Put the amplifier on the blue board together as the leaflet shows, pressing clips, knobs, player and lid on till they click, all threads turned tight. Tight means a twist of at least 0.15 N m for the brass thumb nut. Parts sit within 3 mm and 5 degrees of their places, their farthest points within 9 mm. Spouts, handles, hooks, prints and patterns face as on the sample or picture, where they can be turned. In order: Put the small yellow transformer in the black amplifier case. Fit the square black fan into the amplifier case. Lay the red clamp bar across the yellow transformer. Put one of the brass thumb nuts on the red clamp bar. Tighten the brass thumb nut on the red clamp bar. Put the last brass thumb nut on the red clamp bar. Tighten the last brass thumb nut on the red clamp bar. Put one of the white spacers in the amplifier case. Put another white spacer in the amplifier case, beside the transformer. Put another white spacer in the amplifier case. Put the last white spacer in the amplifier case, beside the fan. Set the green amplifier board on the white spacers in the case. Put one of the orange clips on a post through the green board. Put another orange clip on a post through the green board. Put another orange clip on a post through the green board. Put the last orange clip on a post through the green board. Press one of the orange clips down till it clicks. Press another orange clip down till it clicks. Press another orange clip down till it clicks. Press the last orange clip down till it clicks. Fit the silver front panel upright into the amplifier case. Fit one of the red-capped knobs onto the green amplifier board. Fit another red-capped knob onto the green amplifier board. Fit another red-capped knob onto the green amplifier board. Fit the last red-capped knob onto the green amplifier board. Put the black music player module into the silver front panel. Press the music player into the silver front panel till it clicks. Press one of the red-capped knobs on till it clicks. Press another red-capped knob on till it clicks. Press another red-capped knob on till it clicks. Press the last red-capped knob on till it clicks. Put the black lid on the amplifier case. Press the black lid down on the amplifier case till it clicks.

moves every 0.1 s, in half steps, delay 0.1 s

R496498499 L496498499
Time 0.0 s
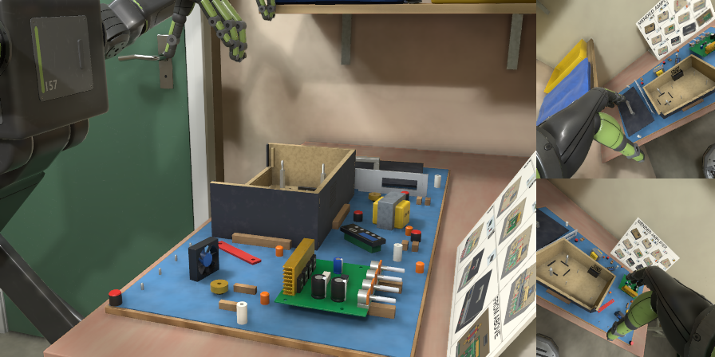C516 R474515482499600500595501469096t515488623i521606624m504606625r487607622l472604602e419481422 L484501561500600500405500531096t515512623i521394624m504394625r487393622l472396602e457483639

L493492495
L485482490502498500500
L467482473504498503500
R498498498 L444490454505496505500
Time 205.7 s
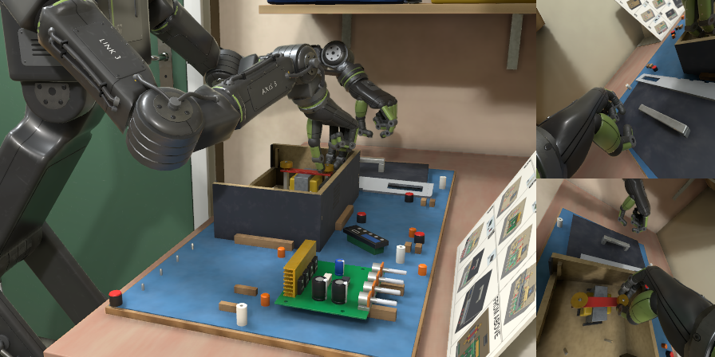C516 R526571520499600500582501557017t515531624i524562626m506564626r490540562l479540556e462538446 L561570577512598487434518573011t518472606i518434608m506457574r490460566l478461560e471538629

R498498498500468500500t500495500i499504500m500504500
R499498496500426500500t500492500i500509500m500507500r500500502l501500501
R498498498500406500500t500495500m500505500l501500501
R500496498500400498500l501500501
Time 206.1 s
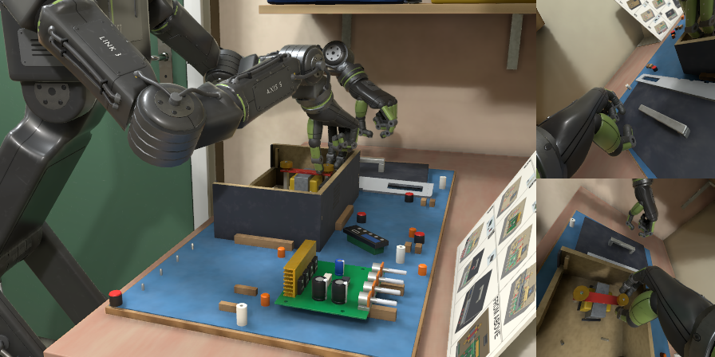C516 R526571519499600499551502586032t515523624i524570626m506571626r490540565l479539558e466533444 L561570576512598487434518573011t518472606i518434608m506457574r490460566l478461560e471538629

R500496502502398498500t500505501i500495500m500495500r500501501l500500502
R500496500502398500500
R498496502502398500500t500505500i500494500m500494500
R498498502500408498500t500506500i500494500m500494500
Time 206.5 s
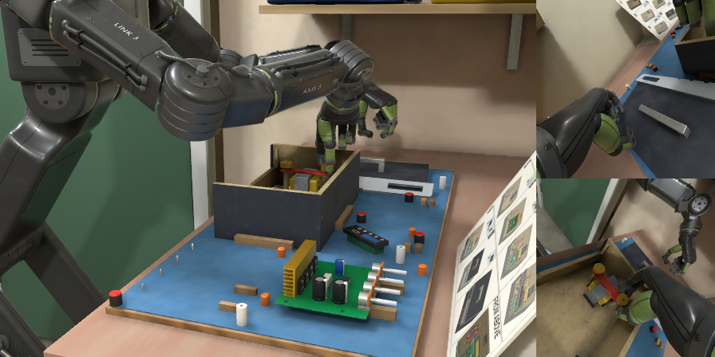C516 R526571519499600500478500598022t515528625i524565626m506565626r490540566l479539560e476525453 L561570576512598487434518573011t518472606i518434608m506457574r490460566l478461560e471538629

R498498500500424498500t500506500i500494500m500494500
R498496498500474500500t500500499i500498500m500494500
R496498497500534500500t500507497i499495498m500497498l500500499
R497498495500574500500t501516495i498492497m500494497r500500497l500500497
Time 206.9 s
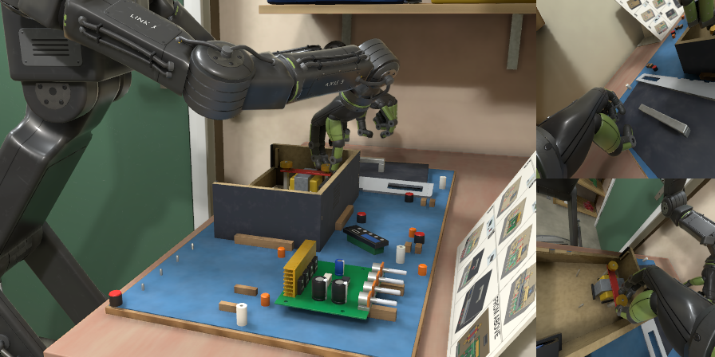C516 R526571520499600500460500592017t515529625i524562626m506561626r490540566l478540560e479524458 L561570577512598487434518573011t518472606i518434608m506457574r490460566l478461560e471538629

R497498495500594500500t502524492i498489496m500492495l501500497
R498496498500600500500m500490495r500500497
R496496497500598498500t503521493r500500497l501501498
R496496499500598498500t503520493i498488496l500500498
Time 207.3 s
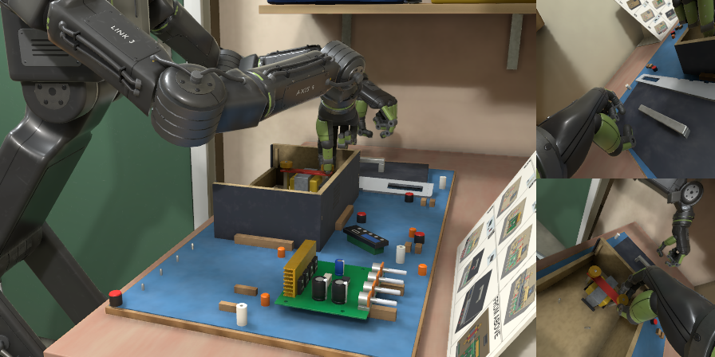C516 R526571519499600499528501596015t515532624i524562626m506562625r490540562l479540556e469530445 L561570576512598487434518573011t518472606i518434608m506457574r490460566l478461560e471538629

R496496499502598498500r500500497l500500498
R498496500502592498500r500500497l500500498
R498496500502582498500
R498494500500556498500r499501498l500501498
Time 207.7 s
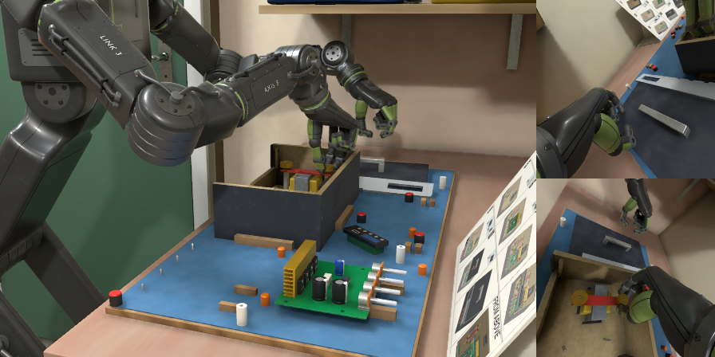C516 R526571519499600500581501558015t515532624i525562626m506562625r491540559l479540554e463536444 L561570577512598487434518573011t518472606i518434608m506457574r490460566l478461560e471538629

R498494500500526500500
R498494500500506500500
Rt503520493r500501499l500501498
hold
hold
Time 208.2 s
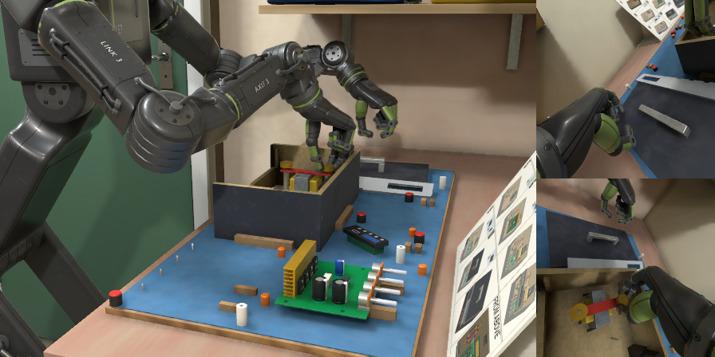C516 R526571519499600500587501549015t515532624i525562626m506562625r490542557l478542551e463538446 L561570576512598487434518573011t518472606i518434608m506457574r490460566l478461560e471538629

Rr500501499
R498492500
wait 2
R498494500500496500500t503514496i498492498m500492497
R498494500500488500500t501504499i499498499m500498499
R496494499500470500500t500499500i500501500m500501500
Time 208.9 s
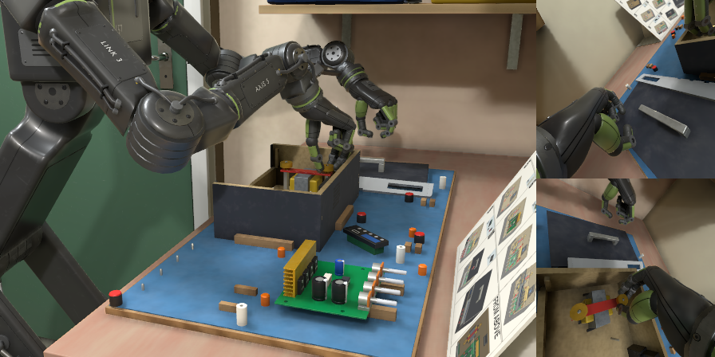C516 R526571519499600500586501551015t516531624i525562626m506562625r490543556l478542551e463537446 L561570576512598487434518573011t518472606i518434608m506457574r490460566l478461560e471538629

R496496499500448500500t499497500i500503500m500504500
R496498499500426500500t500495500i500506500m500505500r500500501
R496500497500412500500t500492500i500508500m500508500r500498503l500499501
R499500496500404500500t500494500i499506500r500498506l501498505
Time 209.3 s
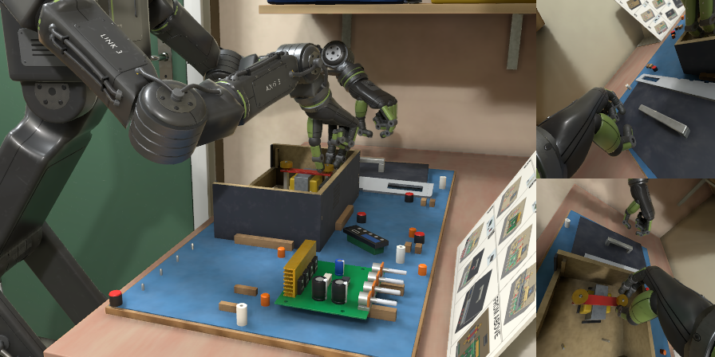C516 R526571520499600499556501583025t515527625i525567626m506567626r490542557l478542551e467531443 L561570577512598487434518573011t518472606i518434608m506457574r490460566l478461560e471538629

R500498498500404500500t500506500i499494500m500495500r500498509l501498509
R500498500502402500500t500507500i499493500m500494500
R498498500502400500500t500507500i499493500m500494500
R496496499502408500500t500505500i500493500m500494500l500500501
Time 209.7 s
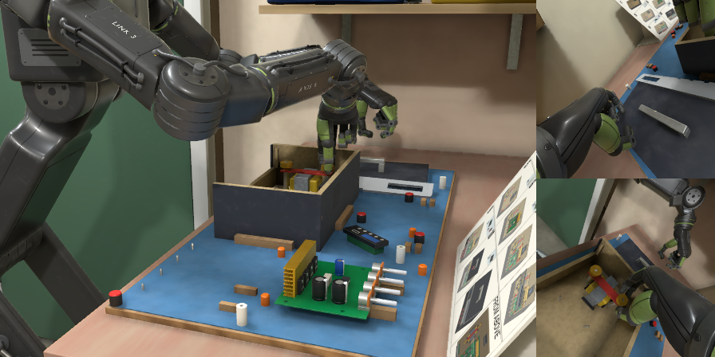C516 R527571519499600500488500599021t515529625i524564626m506565626r490540566l479539559e476524452 L561570576512598487434518573011t518472606i518434608m506457574r490460566l478461560e471538629

R496496499500422500500t499500500i500498500m500494500
R498498500500474498500t500504499i500497499m500498499
R498498498500534498500t501513496i499494498m500496497r500501498l500500498
R497498495500574500500t501522493i498491497m499493496r500500497
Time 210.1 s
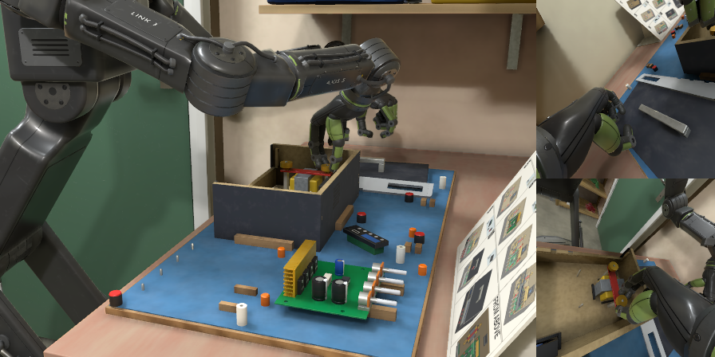C516 R526571520499600500455499589018t516529625i524561626m506562626r490540566l479539560e479523457 L561570577512598487434518573011t518472606i518434608m506457574r490460566l478461560e471538629

R497498495500592500500t502524491i498489496m499490495r500500497l501500497
R496498497500598500500t503522492i498488496m499489495r500500497
R498496500500598500500r500500497l501501498
R496496499500598500500m500488495r500500497l500500498e457536476
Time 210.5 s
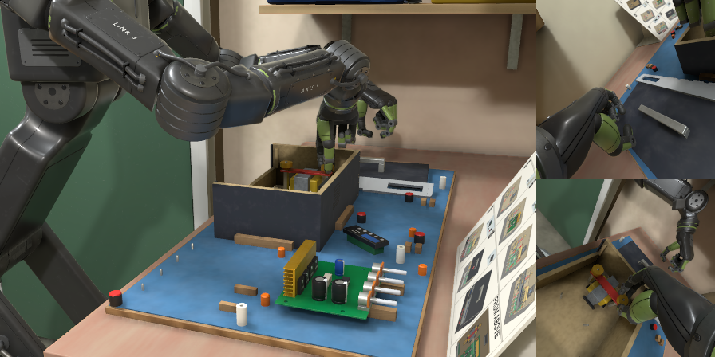C516 R526571519499600500520501598015t514532624i524561626m505563625r490540562l479539556e469529444 L561570576512598487434518573011t518472606i518434608m506457574r490460566l478461560e471538629

R496496499500600498500r500500497l500500498
R498496500500594498500
R498496500500580498500r500501497l500501498
R498496500500552500500
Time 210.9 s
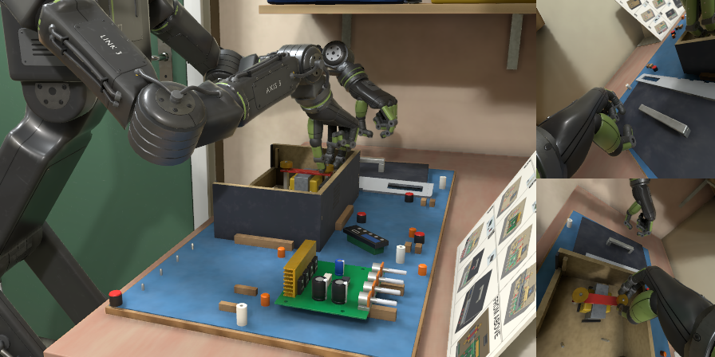C516 R526571519499600500578501562015t515532624i524561626m506563625r490540559l479540554e463537445 L561570577512598487434518573011t518472606i518434608m506457574r490460566l478461560e471538629

R498496500500522500500
Rt503517495i498490497m500491497r499501499l500501498
Rt503515495i498491497m500492497
R498496498500500500500r500501499
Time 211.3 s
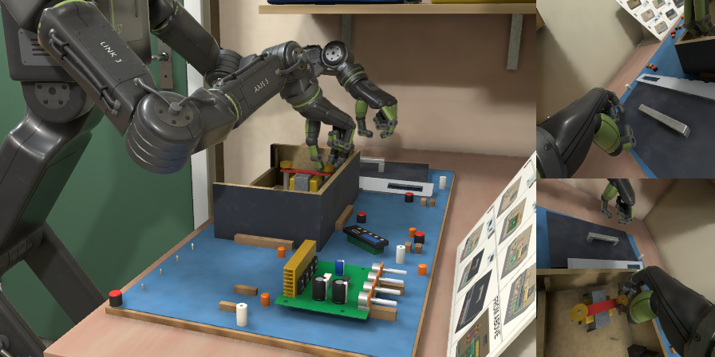C516 R526571520499600500587501549015t515532624i524561626m506563626r490541557l478541552e463538446 L561570576512598487434518573011t518472606i518434608m506457574r490460566l478461560e471538629

Rr500502499
hold
R496498497
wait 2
R498498498500496500500t502510497i499494498m500495498
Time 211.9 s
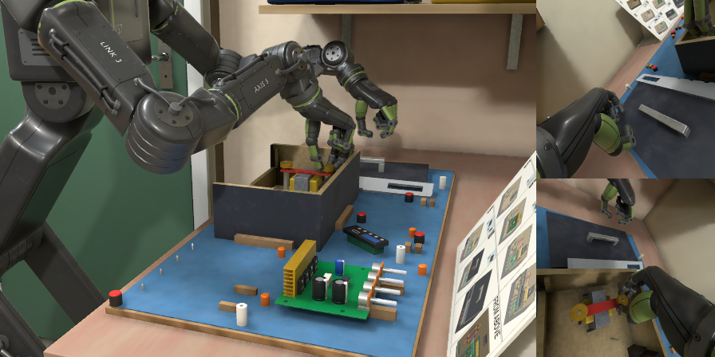C516 R526571520499600500587501549015t515531624i524561626m506563626r490543556l478542551e463538446 L561570577512598487434518573011t518472606i518434608m506457574r490460566l478461560e471538629

R498498498500488500500t500502500i500499500m500499500
R496498497500470500500t500499500i500502500m500502500
R496500497500448500500t500497500i500504500m500504500
R496500497500426500500t500494500i500508500m500506500r500499501l500500501
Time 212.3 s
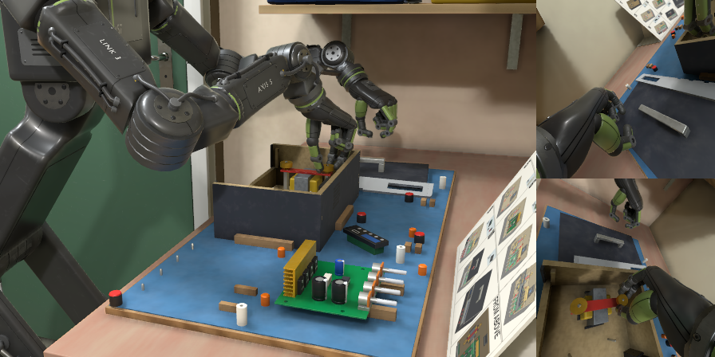C516 R526571520499600500574501567020t515529624i525564626m506565626r490543556l478542551e464535444 L561570577512598487434518573011t518472606i518434608m506457574r490460566l478461560e471538629

R499498496500410500500t500492500i499509500m500507500r500497503l500499504e527468498
R500496498500402500500t500495500i499505500m500504500r500498506l500499503
R500496500500400500500t500507500i499492500m501494500r500499509l501498507
R500496500502398500500t500507500i500493500m501494500
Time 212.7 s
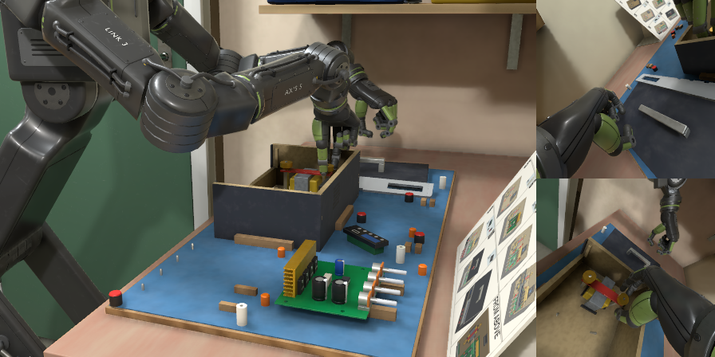C516 R526571519499600499514501599030t515525625i524569626m506569626r490540562l478540556e471528446 L561570576512598487434518573011t518472606i518434608m506457574r490460566l478461560e471538629

R498496502502398500500t500506500i500492499m500494499
R498496500502410498500t500505500i500497499m500494499r500500501
R498496500500428498500t500502500m500494500
R496498497500480500500t500503499i499497499m500499499
